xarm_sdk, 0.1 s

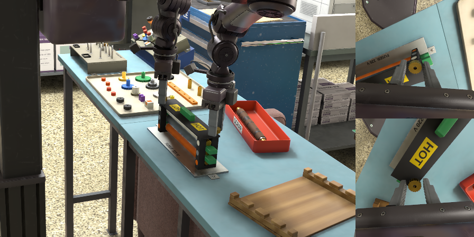R 376 -131 114, 1 0 -100, 76 65 1, 33. L 335 123 114, 0 -1 -100, 47 88 -1, 33. Base. Camera -332 -1357 706, 41 83 -37, 91 -41 6
right.set_servo_cartesian([376.0, -130.6, 114.2, 179.7, 0.1, 130.5])
right.set_gripper_position(255)
left.set_servo_cartesian([334.6, 122.9, 113.8, -179.6, -0.1, 152.1])
left.set_gripper_position(255)
base.move(0.0, 0.0, 0.0)

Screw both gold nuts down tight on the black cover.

right.set_servo_cartesian([375.5, -130.5, 113.9, 179.9, 0.1, 159.0])
left.set_servo_cartesian([335.1, 123.1, 114.3, -180.1, 0.0, 180.3])
